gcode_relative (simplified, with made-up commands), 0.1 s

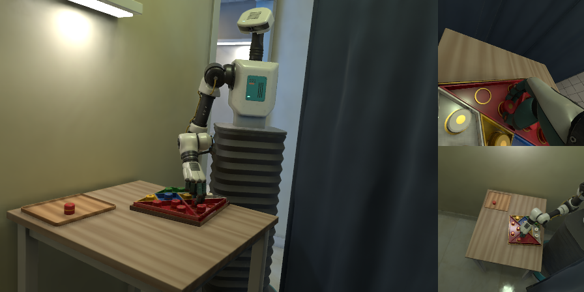R 349 -237 841, 0 0 -100, 94 33 0, 25, tips 15 26 124, 24 65 125, 7 66 125, -10 42 56, -22 42 51. Base. Camera 1508 -287 1206, -99 10 -14, 9 99 9

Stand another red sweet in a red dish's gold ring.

G91 G1 X-0.2 Y0.2 Z0.4 A0.0 B0.0 C0.0 S10.5
M100 (thumb) -0.6 -6.4 1.4
M100 (index) 0.6 2.9 0.9
M100 (middle) 0.1 2.0 0.8
